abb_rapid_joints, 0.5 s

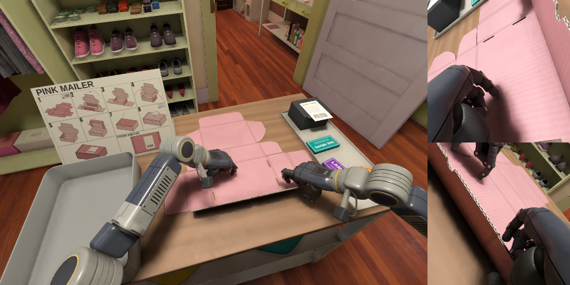R joints 67 38 -92 126 31 -71 14, 415 -90 33, 15 9 -99, 82 54 17, 29, tips 16 17 107, 16 77 107, 6 44 75, -10 40 66, -22 39 60. L joints 46 64 -79 85 85 -68 -40, 512 121 16, 1 0 -100, -32 95 0, 49, tips 14 -2 123, 15 -89 124, 6 -44 74, -10 -40 66, -22 -39 60. Torso joints 509. Base. Camera 154 183 584, 68 -8 -73, -18 -98 -5
T_ROB_R: MoveAbsJ [67.4,37.6,-92.4,125.6,31.3,-70.5,13.7], vmax, fine, tool0;
T_ROB_R: g_MoveTo 28.8;
T_ROB_R: Set_thumb [16.0,16.8,106.6];
T_ROB_R: Set_index [16.2,77.2,107.5];
T_ROB_R: Set_middle [5.9,43.8,74.6];
T_ROB_R: Set_ring [-10.0,40.0,65.7];
T_ROB_R: Set_little [-21.5,39.0,59.7];
T_ROB_L: MoveAbsJ [45.9,63.9,-78.8,84.9,85.3,-67.7,-40.1], vmax, fine, tool0;
T_ROB_L: g_MoveTo 49.3;
T_ROB_L: Set_thumb [13.7,-2.1,122.6];
T_ROB_L: Set_index [15.1,-88.8,123.9];
T_ROB_L: Set_middle [5.9,-43.9,74.3];
T_ROB_L: Set_ring [-10.1,-40.4,66.2];
T_ROB_L: Set_little [-21.5,-39.5,59.6];
Set_torso [508.9];
Set_base [0.0,0.0,0.0];

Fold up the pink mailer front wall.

T_ROB_R: MoveAbsJ [52.8,52.0,-77.9,110.1,62.8,-65.0,-9.0], vmax, fine, tool0;
T_ROB_R: Set_thumb [15.9,16.4,105.9];
T_ROB_R: Set_index [16.2,77.4,107.5];
T_ROB_R: Set_ring [-10.1,39.8,65.9];
T_ROB_R: Set_little [-21.1,39.7,59.4];
T_ROB_L: MoveAbsJ [45.8,63.9,-79.0,84.9,85.2,-67.8,-40.1], vmax, fine, tool0;
T_ROB_L: g_MoveTo 47.8;
T_ROB_L: Set_thumb [13.6,-4.3,123.4];
T_ROB_L: Set_index [15.1,-89.7,123.9];
T_ROB_L: Set_middle [6.0,-44.0,74.4];
T_ROB_L: Set_little [-21.3,-39.5,59.7];
Set_base [0.1,0.1,0.0];
